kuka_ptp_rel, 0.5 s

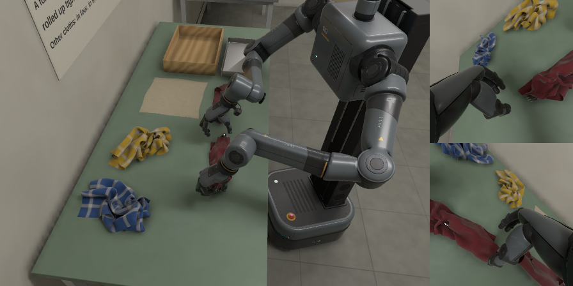R joints 44 21 -59 101 22 -100 88, 533 23 83, -17 6 -98, 93 -31 -18, 70, tips 17 2 124, 27 86 125, 6 90 125, -13 41 67. L joints 31 61 -38 102 54 -65 27, 602 288 85, -17 4 -98, -96 21 18, 36, tips 17 -21 124, 26 -73 124, 6 -73 125, -13 -40 67. Torso joints 666. Base. Camera 738 879 963, -15 -66 -73, -98 21 1

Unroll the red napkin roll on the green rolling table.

R: PTP_REL {A1 0.64, A2 -4.12, A3 6.84, A4 -11.98, A5 14.04, A6 1.45, A7 -7.08}
R: GRIP(38.4)
R: SET_thumb({thumb_x 0.5, thumb_y 13.8, thumb_z 0.3})
R: SET_index({index_x -0.5, index_y -9.0, index_z 0.1})
R: SET_middle({middle_x 0.0, middle_y -12.3, middle_z 0.1})
L: PTP_REL {A1 9.77, A2 -10.09, A3 -7.52, A4 -11.55, A5 5.32, A6 -13.96, A7 -0.96}
L: GRIP(36.3)
